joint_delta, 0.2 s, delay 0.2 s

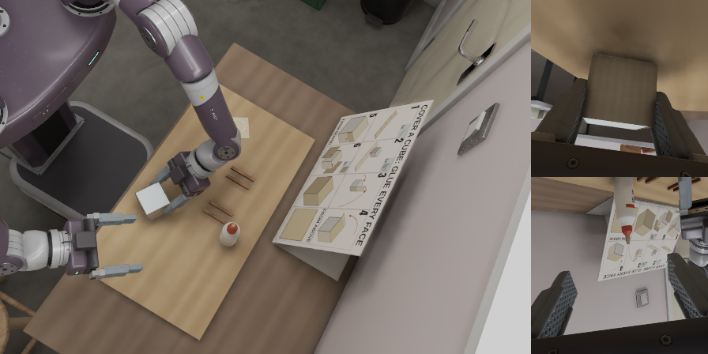R joints 36 13 46 101 -85 -64 16, 473 -243 196, 71 59 -39, -66 75 -8, 92. L joints -18 58 17 70 -128 -61 39, 441 -96 56, -36 -61 -70, 86 -51 1, 63. Torso joints 678. Base. Camera 661 -338 1136, -3 36 -93, 86 48 16

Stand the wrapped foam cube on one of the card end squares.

R477460528476438493268502 L509447494538496481555490 B500500500
